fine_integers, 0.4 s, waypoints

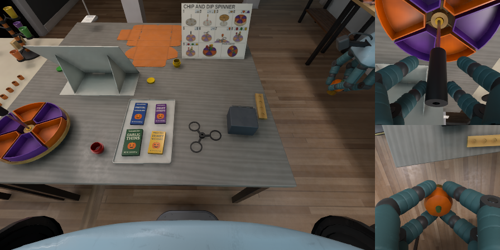R 453 -421 351, 0 0 -100, 99 -15 0, 6, tips 20 -9 130, 19 14 130, -19 9 130, -19 -7 129. L 467 695 241, 42 -3 -91, 0 100 -3, 44, tips 18 30 131, 19 -30 131, -19 -19 134, -19 18 133. Base. Head 0 57. Camera 123 1 657, 54 0 -84, 0 -100 0
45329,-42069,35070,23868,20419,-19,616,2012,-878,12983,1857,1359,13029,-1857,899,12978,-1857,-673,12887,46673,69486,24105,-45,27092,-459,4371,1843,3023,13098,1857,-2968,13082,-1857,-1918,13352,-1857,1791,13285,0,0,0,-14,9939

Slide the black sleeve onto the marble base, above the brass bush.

45318,-42067,35091,23874,20423,-3,0,1809,1167,11892,1857,-1730,11133,-1857,-1978,11090,-1857,1963,11117,46636,69450,23214,-49,27092,-448,4410,1843,3047,13085,1857,-3030,13065,-1857,-526,12938,-1857,424,12852,6,8,-2,-30,9938
